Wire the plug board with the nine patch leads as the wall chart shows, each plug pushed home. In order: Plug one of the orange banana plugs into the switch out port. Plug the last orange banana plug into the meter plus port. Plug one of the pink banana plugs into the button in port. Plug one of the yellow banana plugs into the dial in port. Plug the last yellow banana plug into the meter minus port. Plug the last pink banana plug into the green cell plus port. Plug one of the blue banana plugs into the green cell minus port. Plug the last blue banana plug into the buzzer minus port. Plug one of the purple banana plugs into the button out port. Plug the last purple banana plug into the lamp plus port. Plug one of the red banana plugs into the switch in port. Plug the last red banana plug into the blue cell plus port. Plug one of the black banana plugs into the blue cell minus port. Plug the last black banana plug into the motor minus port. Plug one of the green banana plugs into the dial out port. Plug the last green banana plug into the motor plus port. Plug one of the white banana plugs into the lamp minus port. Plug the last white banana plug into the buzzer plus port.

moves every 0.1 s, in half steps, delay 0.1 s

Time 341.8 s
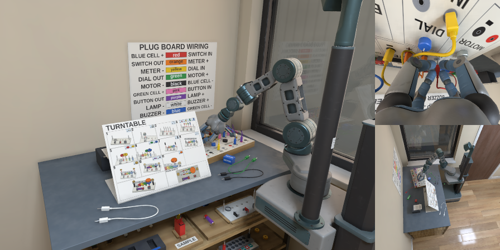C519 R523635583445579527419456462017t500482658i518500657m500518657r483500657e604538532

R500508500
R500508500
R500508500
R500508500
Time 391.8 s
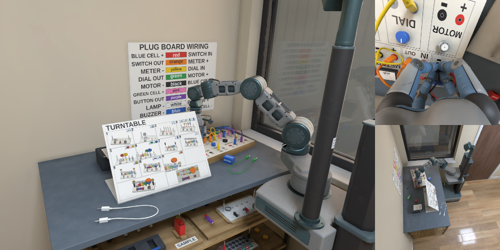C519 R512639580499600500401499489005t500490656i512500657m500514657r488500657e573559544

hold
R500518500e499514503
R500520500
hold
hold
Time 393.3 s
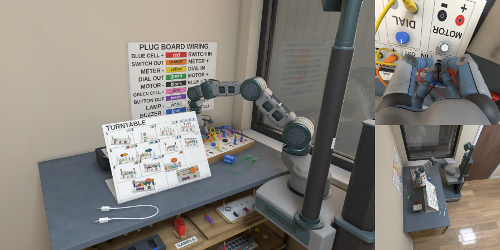C519 R512639580500600500401500489034t500474658i526500657m500527658r473500657e573560544

R500494500m500501500
R500488500m500499500r499500500
R500478500r501500500
R500462500m500498500r503500500
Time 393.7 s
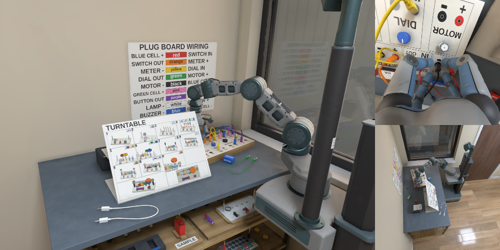C519 R512637580500600500401500489035t500475658i525500657m500529658r471500658e574560544

R500446500m500497500r504500499
R498422501m500497500r504500499
R500406500
R500400500
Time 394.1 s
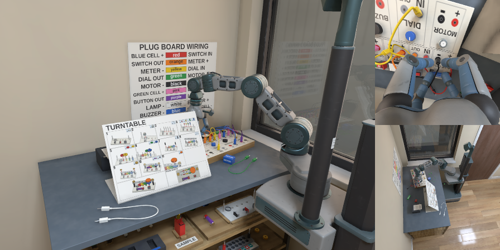C519 R512626580500600500401500489032t500475658i525500657m500526658r474500658e574556543

R500406500r501500500
R500428500
R499454498
R499480498
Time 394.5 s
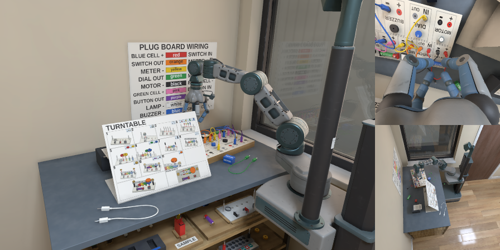C519 R512607580500600500401500489031t500475658i525500657m500525658r475500657e573553541

R500494500
hold
hold
R495500510505516507500
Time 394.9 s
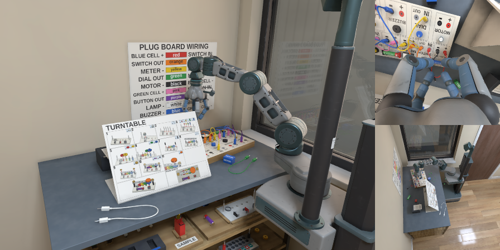C519 R512604579500600500401500489031t500475658i525500657m500525658r475500657e572553541

R492498520507534514500e518482491
R489496529508554523500e533470490
R482496534509568531500e539470490
R477496538503578539500
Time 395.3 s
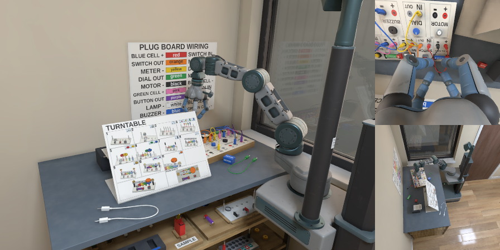C519 R510604583492599505401491511031t500475658i525500657m500525658r475500657e575549540

R479498542499582545500
R474502541494580549500
R469508539489580551500
R465514538480580550500
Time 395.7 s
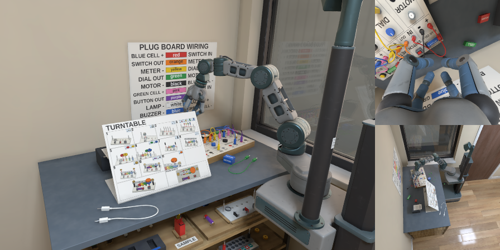C519 R505603592469593517430465562031t500475658i525500657m500525658r475500657e584546540

R463520539473578548500
R456526537468576546500
R453530534463576545500
R451534535457572547500
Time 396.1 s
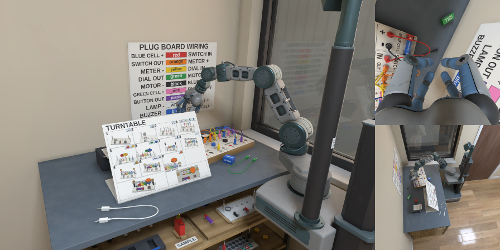C519 R496607600451583525489466593031t500475658i525500657m500525658r475500657e586547541

R451536535456570548500
R453536534454568549500e484530525
R453540530452566549500
R460556529451564547500
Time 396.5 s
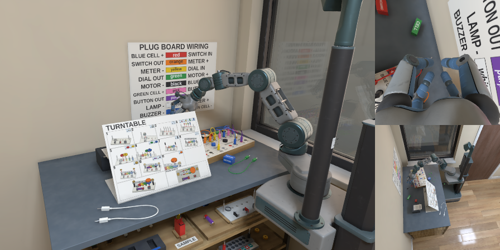C519 R487613607440575528539497592031t500475658i525500657m500525658r475500657e582551546

R465576527454564542500
R474592522459560534500
R486594514466552525500
R495578508479532514500
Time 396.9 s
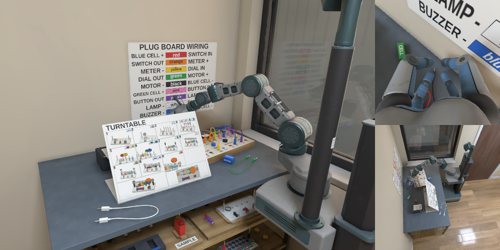C519 R478628613432564536571545554031t500475658i525500657m500525658r475500657e575559550

R499556503492514507500
R503530501499506503500
R502510499500502500500
hold
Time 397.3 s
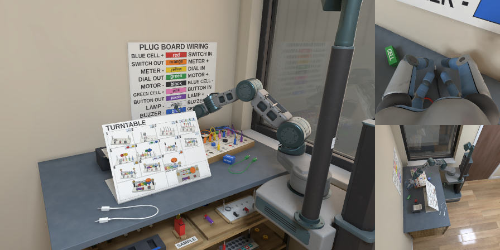C519 R477640615434563540575555537031t500475658i525500657m500525658r475500657e571563551

hold
R499514498500488500500
R501530496500480500500
R504538499500484500500
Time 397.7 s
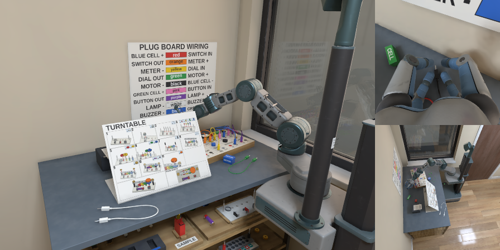C519 R477641614433564538574554540031t500475658i525500657m500525658r475500657e571564552

R502532499
R499520498
hold
hold
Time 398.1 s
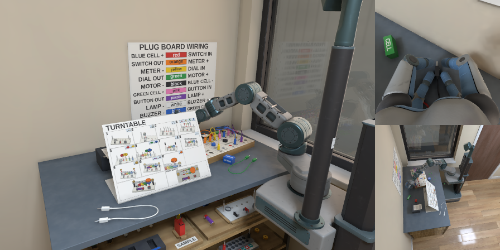C519 R477647614430563533571554545030t500475658i525500657m500524657r476500657e571568555

hold
Rt500507500i493500500m500492501r508500501
Rm500487497r512500497
Rm500489497
Rr507500497
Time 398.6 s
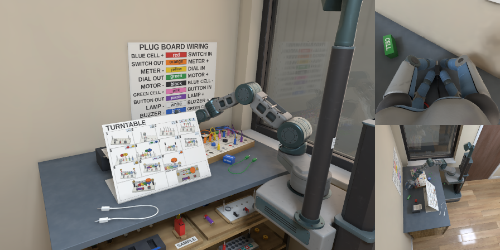C519 R478648614430564533571554545020t500480658i521500658m500519658r480500658e571568555

hold
hold
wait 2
Rm499494497
hold
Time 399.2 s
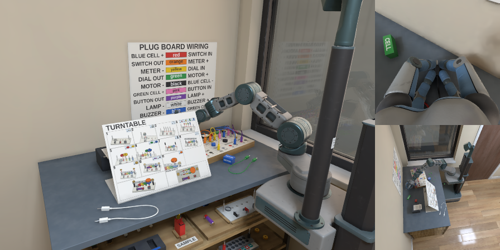C519 R477648614430564533571554545017t500482657i518500657m500518658r481500658e571568555

hold
Rm500483492r516500492
Rm500482491r517500491
Rm500483491
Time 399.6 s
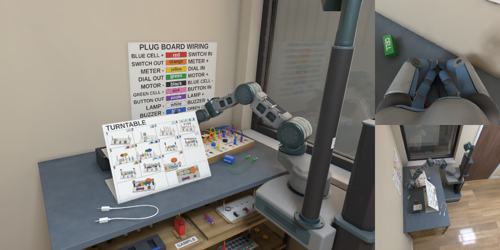C519 R477648614430564533571554545017t500482657i518500657m500518657r481500657e571568555

hold
hold
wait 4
R502474499
R506446500502498499500
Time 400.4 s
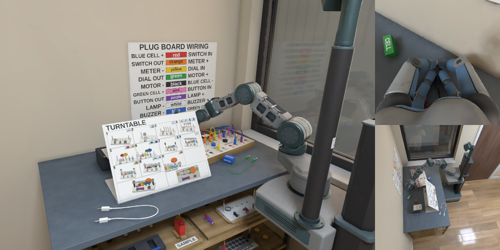C519 R477648614430564533571554545016t500482657i518500657m500517657r482500657e571568555

R516414496512490493500
R525396493526478489500
R538386486548462479500e558444466
R553388483565450468500
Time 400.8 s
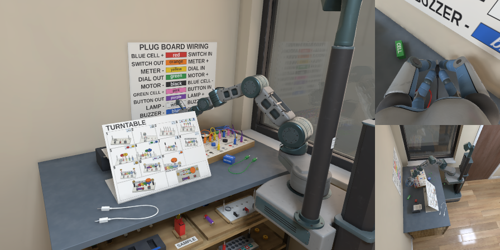C519 R481629613430563534568543559016t500482657i518500657m500517657r482500657e577559551

R558390479574442463500
R556396478575440460500
R554412472572440457500
R554426466569440456500
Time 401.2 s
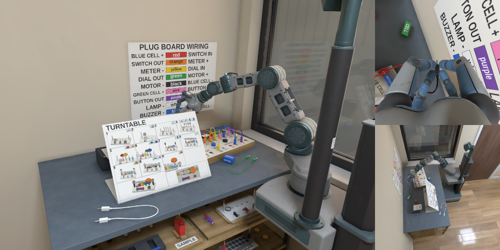C519 R493606608432562539540487591016t500482657i518500657m500517657r482500657e591547542

R553442460568438454500
R551456454566438453500
R549468448564438454500
R548478444563436452500
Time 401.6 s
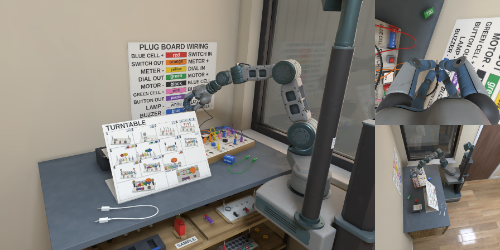C519 R504595599435564540488438578016t500482657i518500657m500517657r482500657e603540533

R551486441561434450500
R554494436559434451500
R558512426555434453500
R564530418549434453500
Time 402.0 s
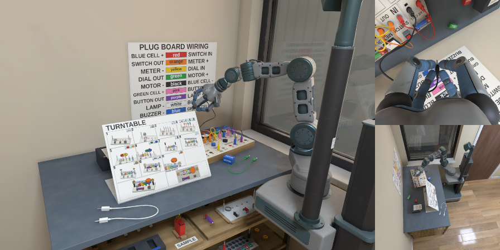C519 R516592586438568539437427527016t500482657i518500657m500517657r482500657e615536524

R562548418538444459500
R557564422527456469500
R551576430519466476500
R545582437512470481500
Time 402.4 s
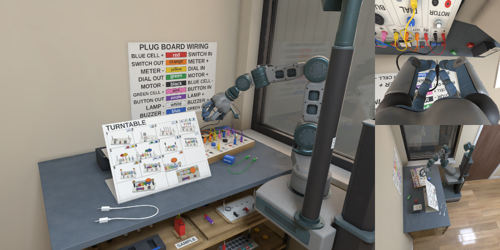C519 R528604569442574536418445482016t500482657i518500657m500517657r482500657e627534517

R537590449507478485500
R527594463503484490500
R517588477
R510574488499496498500
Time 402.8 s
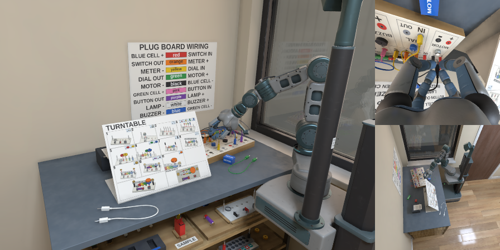C519 R536623560444577531418454467016t500482657i518500657m500517657r482500657e629534516

R504558494
R499544498
R500526500498500501500
hold
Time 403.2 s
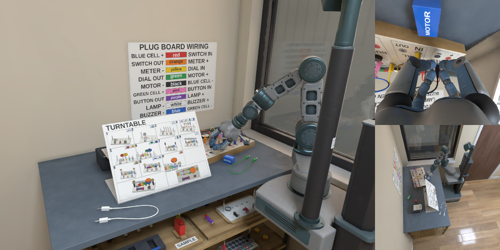C519 R536634559444577530418454466016t500482657i518500657m500517657r482500657e622535519

hold
hold
hold
R500502500
R500504500e501504502
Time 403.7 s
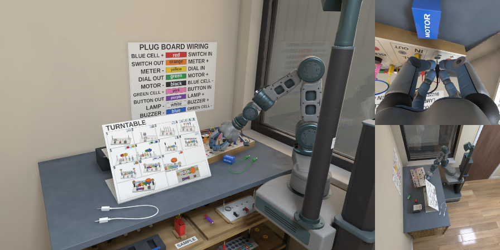C519 R536635559444577530418454467016t500482657i518500657m500517657r482500657e622535519

R500508500e497506503
R500508500e496502501
R497506499e496502501
R499506498
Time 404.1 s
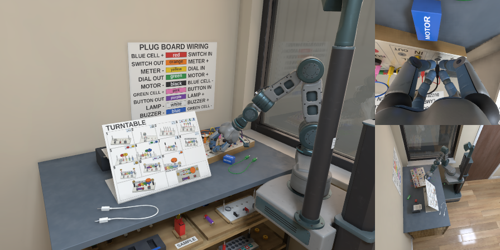C519 R536636559444577530418454467016t500482657i518500657m500517657r482500657e621536519

R502506499
hold
hold
hold
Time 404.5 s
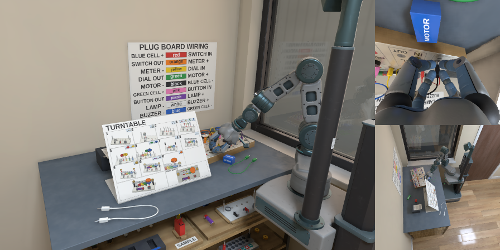C519 R536637559444577530418453467016t500482657i518500657m500517657r482500657e620536520

R500506500
R500510500
R500512500
R500512500
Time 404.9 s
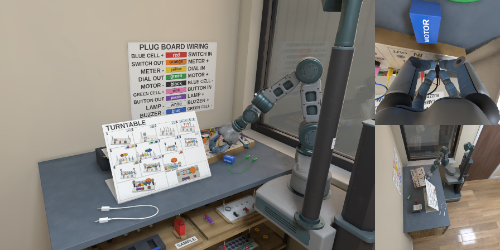C519 R536638559444577530418453466016t500482657i518500657m500517657r482500657e620536520

hold
hold
hold
Rm500488494r512500494
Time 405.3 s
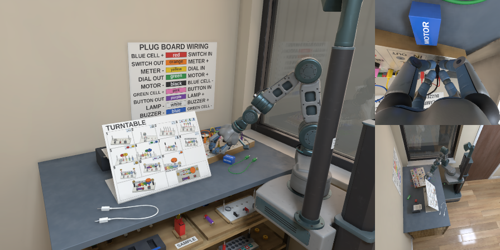C519 R536638558444577530418453466016t500482657i518500657m500517657r482500657e619536520

Rm500496498r504500498
R501502502499502496500t500499500i501500500m500501500r499500500
R499502503494504494500t500496500i504500500m500503500r497500500
R495498504483512487500t500494500i506500500m500504500r496500500
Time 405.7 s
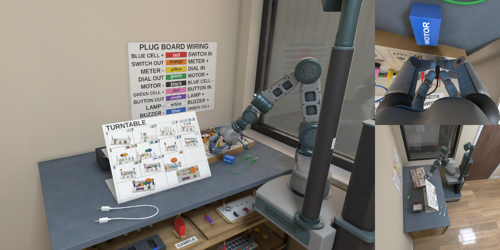C519 R536639559445578530417454468019t500482657i518500657m500519657r480500657e619536520

R491492505474520480500t500494500m500505500r495500500
R486488507466530472500m500505500r495500500
R484486508459538464500i502500500m500505500r498500500e442514527
R482490509459544457500m500502500e423520534
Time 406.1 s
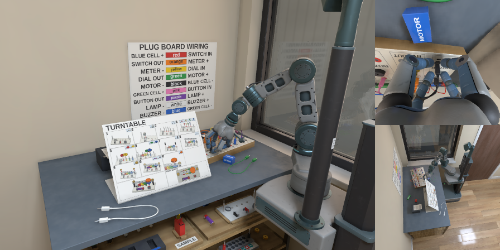C519 R535637559463591520407464491030t500475657i524500657m500525657r475500657e615537522

R484494510463544456500m500499500e408524540
R484498508471538461500e411524536
R488500507480530469500e428526530
R494500502489518483500
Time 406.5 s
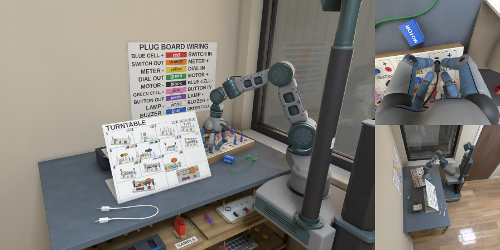C519 R532636561495600503403494525031t500475658i525500657m500525657r475500657e597541530

hold
hold
hold
Rt500505500i495500500m500495500r505500500
hold
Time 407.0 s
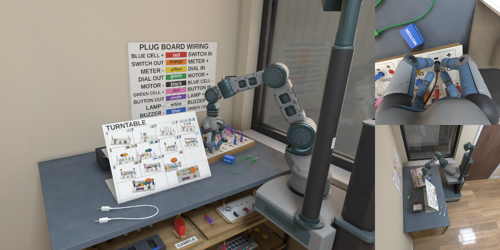C519 R532636561500600500405500530030t500475658i525500657m500524657r475500657e592543532

Rt500505500i495500500m500495500
Rt500505500i495500500m500495500r505500500
Rt500505500i495500500m500495500r505500500
Rt500505500i495500500m500495500r505500500
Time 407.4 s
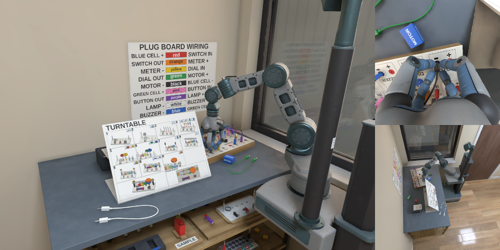C519 R532636561500600500405500530019t500481658i519500658m500519657r480500657e592543532

Rt500505500i495500500m500495500r505500500
Rt500505500i495500500m500495500r505500500
Rt500501500i495500500m500499500r499500500
Rt500502499i498500499m500497499r502500499
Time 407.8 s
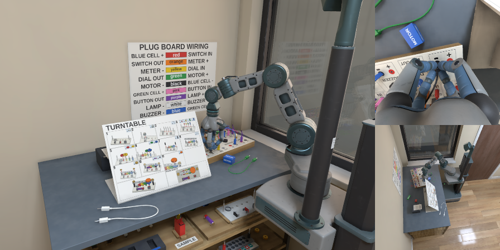C519 R532636561500600500405500530010t500486658i514500658m500515658r485500658e592543532

Rt500514492i481500488m500479488r520500488
Rt500523485i469500477m500466476r534500477
Rt500523485i468500476m500465475r534500476
hold
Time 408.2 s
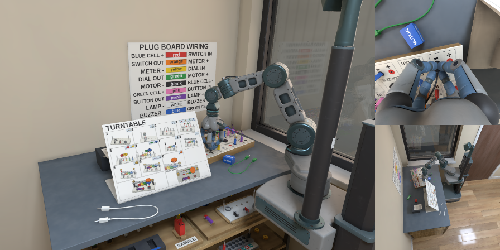C519 R532636561500600500405500530006t500488657i511500657m500513658r486500657e592543532

Rm500467475
R500500500
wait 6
R500504500
R502508499
R501512497t500523485i467500475m499465473r535500474
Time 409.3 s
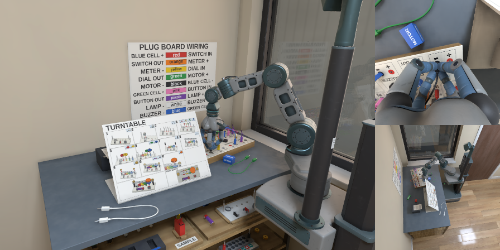C519 R532637561500600500405500530005t500488657i511500657m500513657r487500657e592543532

R499516498t500525483i464500471m499461469r538500470
R500518500t500528480i461500466m499458464r542500465
R502520499499500498500t500529479i459500464m499457462r543500463
R502524499
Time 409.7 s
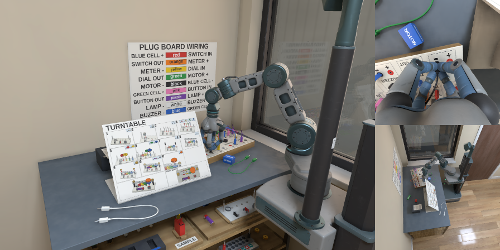C519 R532637561499600501405499530005t500489656i511500656m500512657r487500657e592543532

R502526499t500529478i459500463
hold
hold
R500514500t500516490i476500484m500475484r524500484
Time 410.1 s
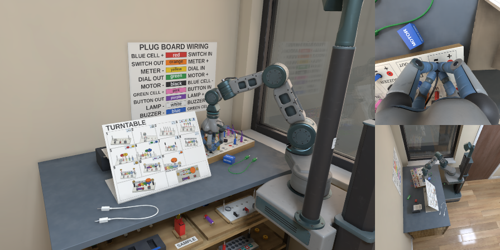C519 R532638561499600501405499530005t500489656i511500656m500512657r487500657e592544532

R500510500t500500501i500500501m500501500r500500501
R500508500t500498500i502500500m500502500r498500500
R500506500t500496500i504500500m500504500r496500500
R500504500t500490499i511500499m500510499r490500499
R500498500t500488500i513500499m500511499r489500499
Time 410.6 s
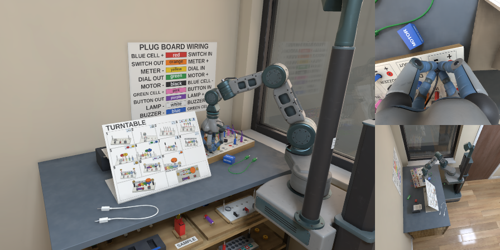C519 R532639560500600500405500530010t500486657i514500657m500515657r484500657e591544532

R500494500t500492501i509500500m500508500r493500500
Ri504500501m500503501
R501496502r500500501
R500494500
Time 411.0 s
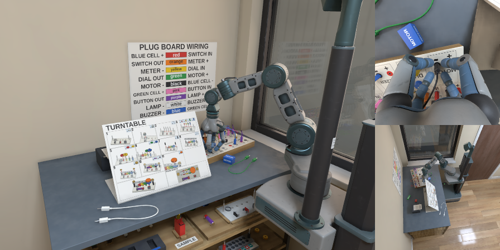C519 R532638561500600500405500530031t500475657i525500657m500525657r475500657e592544532

R500488500
R500478500
R500458500
R502436499
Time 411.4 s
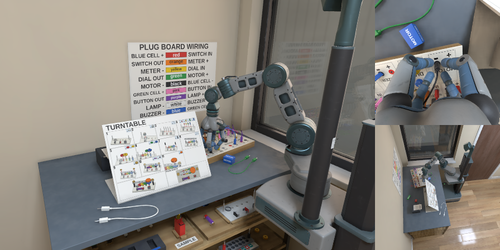C519 R532635561500600500405500530030t500475657i525500657m500525658r475500657e592543532

R500408500
R500388500
R500382500
R499388498
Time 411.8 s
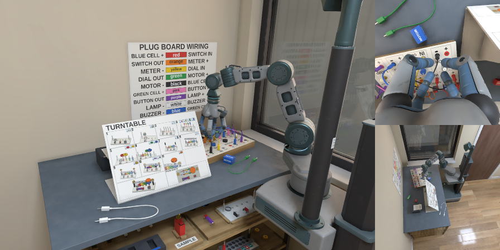C519 R532617561500600500405500530030t500475657i525500657m500525658r475500658e596540529

R499414498
R500446500
R500474500
hold
